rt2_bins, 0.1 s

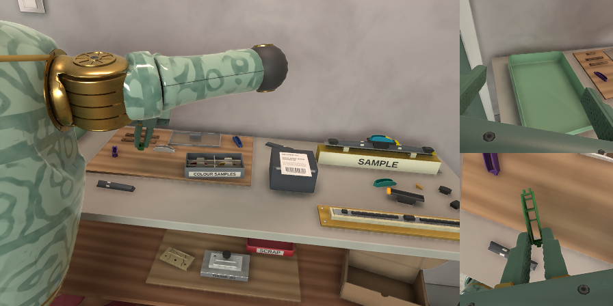R 413 -233 94, 10 25 -96, 33 -92 -21, 15. L 387 337 334, 77 -48 -41, -55 -83 -6, 110. Base. Camera -412 -395 522, 87 -9 -49, -8 -100 4

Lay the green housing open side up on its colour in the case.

0 126 119 128 127 136 100 228 128 128 128 128 128 128 0 128 128 128
